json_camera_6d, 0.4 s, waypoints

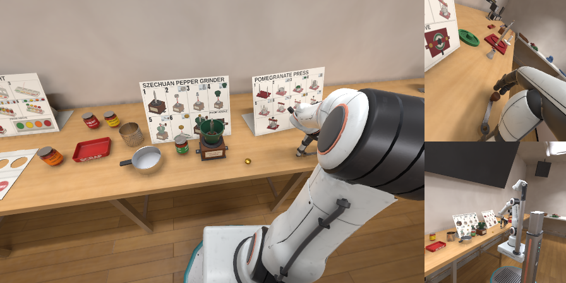R 488 42 760, 13 66 74, 98 -20 1, 124, tips 22 -6 177, 33 139 178, 9 139 178, -14 58 93, -31 56 84. Base. Head -1 48. Camera 1426, 0 -67 -74
{"arm": {"position": [0.488, 0.042, 0.760], "rotation": [-0.155, -0.724, 0.672, 0.979, -0.203, 0.007], "gripper": 0.124, "thumb": [0.022, -0.006, 0.177], "index": [0.033, 0.139, 0.178], "middle": [0.009, 0.139, 0.178], "ring": [-0.014, 0.058, 0.093], "little": [-0.031, 0.056, 0.084]}, "base": [0.000, 0.000, 0.000], "head": [-0.017, 0.839]}

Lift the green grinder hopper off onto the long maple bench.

{"arm": {"position": [0.478, 0.016, 0.730], "rotation": [-0.154, -0.725, 0.671, 0.980, -0.201, 0.008], "gripper": 0.136, "thumb": [0.022, -0.014, 0.175], "index": [0.033, 0.146, 0.178], "middle": [0.009, 0.147, 0.178], "ring": [-0.014, 0.058, 0.093], "little": [-0.030, 0.056, 0.084]}, "base": [0.000, 0.000, 0.000], "head": [-0.017, 0.839]}
